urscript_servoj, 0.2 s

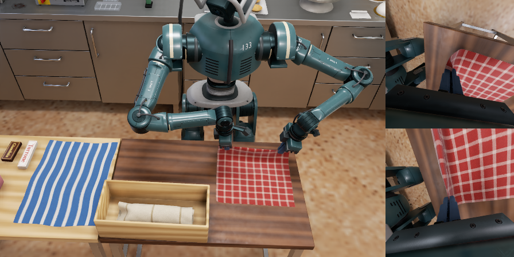R joints 64 24 -88 118 -106 84 10, 283 -3 65, -15 15 -98, 98 -11 -17, 2. L joints 56 65 -76 122 -94 78 -41, 312 215 64, -20 -24 -95, 98 -11 -18, 2. Torso joints 471. Base. Camera 1245 -200 1171, -69 4 -72, 5 100 1
servoj([1.1189, 0.4116, -1.5381, 2.0544, -1.8588, 1.4700, 0.1696]) # right
rq_move(250) # right
servoj([0.9687, 1.1385, -1.3260, 2.1325, -1.6321, 1.3568, -0.7239]) # left
rq_move(249) # left
set_torso([0.471])
set_base([0.000, 0.000, 0.0000])

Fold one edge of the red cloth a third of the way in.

servoj([1.1345, 0.4209, -1.4816, 1.9009, -1.7116, 1.4730, 0.0015]) # right
rq_move(255) # right
servoj([1.0251, 1.0077, -1.3111, 1.9340, -1.5280, 1.4810, -0.7754]) # left
rq_move(250) # left
set_base([0.000, 0.000, -0.0001])
